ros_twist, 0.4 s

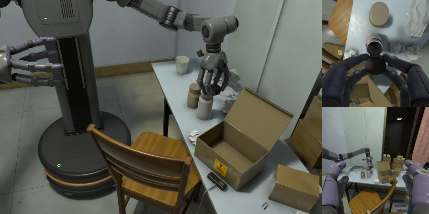R 617 -4 491, -11 99 -7, 99 12 5, 151, tips 22 -87 176, 22 87 176, -22 87 176, -22 -87 176. L 480 597 188, 14 11 -98, -35 93 5, 32, tips 22 26 175, 22 -25 175, -22 -26 175, -22 27 175. Camera 1411 88 957, -73 21 -65, 26 97 3

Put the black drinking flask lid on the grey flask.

right_twist: {linear: {x: 0.000, y: 0.000, z: 0.000}, angular: {x: 0.00, y: 0.00, z: 0.00}}
right_gripper: {position: 0.151}
right_thumb: {thumb_x: 0.000, thumb_y: 0.000, thumb_z: 0.000}
right_index: {index_x: 0.000, index_y: 0.000, index_z: 0.000}
right_middle: {middle_x: 0.000, middle_y: 0.000, middle_z: 0.000}
right_ring: {ring_x: 0.000, ring_y: 0.000, ring_z: 0.000}
left_twist: {linear: {x: -0.075, y: -0.043, z: -0.017}, angular: {x: 0.08, y: -0.06, z: 0.31}}
left_gripper: {position: 0.017}
left_thumb: {thumb_x: 0.000, thumb_y: 0.000, thumb_z: 0.000}
left_index: {index_x: 0.000, index_y: 0.000, index_z: 0.000}
left_middle: {middle_x: 0.000, middle_y: 0.000, middle_z: 0.000}
left_ring: {ring_x: 0.000, ring_y: 0.000, ring_z: 0.000}
